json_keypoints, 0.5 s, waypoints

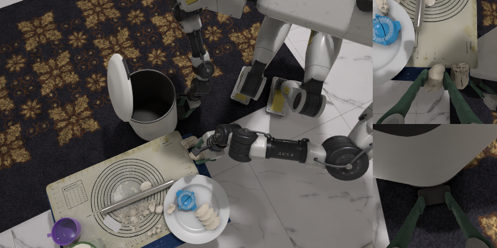R 270 -375 37, 21 -26 -94, -78 -63 0, 56. L 526 -216 275, 23 -30 -92, -79 -61 0, 36. Camera 730 -208 1330, -29 -9 -95, -34 94 1
{"right": {"points": [244.6, -344.2, 149.7, 299.4, -351.5, 36.6, 240.3, -399.3, 36.6]}, "left": {"points": [498.4, -179.4, 385.8, 504.0, -233.1, 275.0, 548.6, -198.5, 274.9]}}

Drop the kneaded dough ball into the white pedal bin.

{"right": {"points": [244.1, -345.4, 143.1, 299.6, -352.8, 30.4, 240.4, -400.7, 30.1]}, "left": {"points": [498.1, -180.0, 405.9, 509.6, -228.7, 294.9, 543.0, -202.8, 295.0]}}
